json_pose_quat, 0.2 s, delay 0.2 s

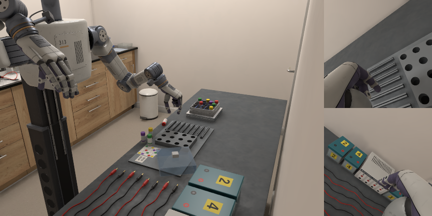R 444 -375 422, 0 0 -100, 100 0 0, 96, tips 15 -12 123, 21 106 124, 4 106 125, -13 107 122, -28 104 102. L 484 272 114, 1 0 -100, -99 -17 -1, 18, tips 15 -24 124, 15 -70 126, 6 -43 74, -10 -40 66, -22 -39 59. Base. Camera 985 -832 632, -42 82 -38, 89 45 -1
{"right": {"position": [0.444, -0.375, 0.422], "rotation": [0.000, 0.707, 0.707, 0.000], "gripper": 0.096, "thumb": [0.015, -0.012, 0.123], "index": [0.021, 0.106, 0.124], "middle": [0.004, 0.106, 0.125], "ring": [-0.013, 0.107, 0.122], "little": [-0.028, 0.104, 0.102]}, "left": {"position": [0.484, 0.272, 0.114], "rotation": [0.006, -0.764, 0.645, -0.003], "gripper": 0.018, "thumb": [0.015, -0.024, 0.124], "index": [0.015, -0.070, 0.126], "middle": [0.006, -0.043, 0.074], "ring": [-0.010, -0.040, 0.066], "little": [-0.022, -0.039, 0.059]}, "base": [0.000, 0.000, 0.000]}

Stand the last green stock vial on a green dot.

{"left": {"position": [0.463, 0.163, 0.114], "rotation": [0.003, -0.765, 0.645, -0.001], "middle": [0.006, -0.044, 0.074], "ring": [-0.010, -0.041, 0.066], "little": [-0.021, -0.040, 0.058]}}
